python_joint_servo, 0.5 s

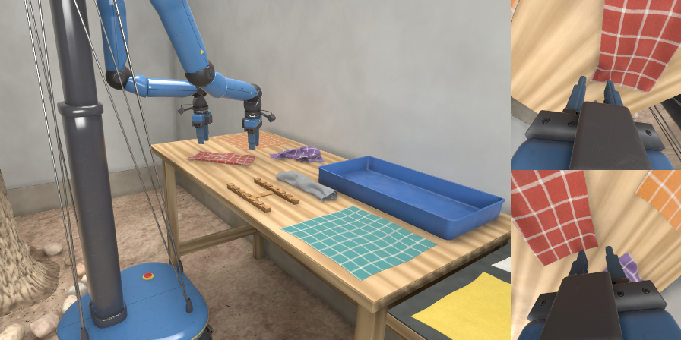R joints -23 21 57 3 -71 -107, 537 -14 62, 10 9 -99, 77 62 14, 35. L joints -11 -9 95 -3 -83 -40, 387 170 62, 7 4 -100, -78 -62 -9, 35. Torso joints 843. Base. Camera -301 -1316 478, 52 79 -32, 84 -54 1
right.servo_j([-0.395, 0.372, 0.999, 0.046, -1.241, -1.866])
right.gripper.move(0.035)
left.servo_j([-0.190, -0.153, 1.656, -0.059, -1.440, -0.700])
left.gripper.move(0.035)
torso.move(0.843)
base.move(0.000, 0.000, 0.000)

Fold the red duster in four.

right.servo_j([-0.380, 0.284, 1.149, 0.021, -1.319, -1.673])
left.servo_j([-0.193, -0.070, 1.593, -0.032, -1.460, -0.900])
